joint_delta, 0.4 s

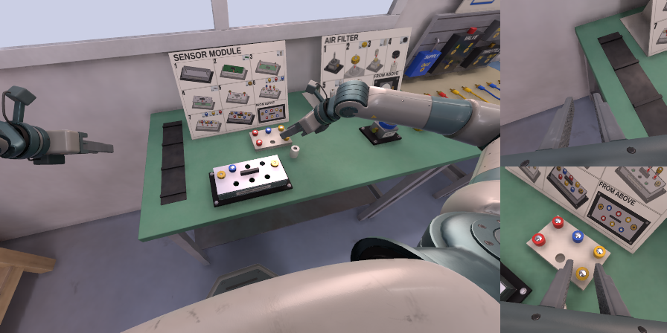R joints 67 71 -73 129 -118 59 32, 577 -299 904, 52 29 -80, 49 -87 0, 36. L joints 65 65 -57 133 -119 80 51, 588 298 981, 60 -14 -79, -23 -97 1, 34. Torso joints 656. Camera 126 -21 1372, 57 -17 -80, -28 -96 0

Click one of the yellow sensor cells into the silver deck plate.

R481495495494475487506500
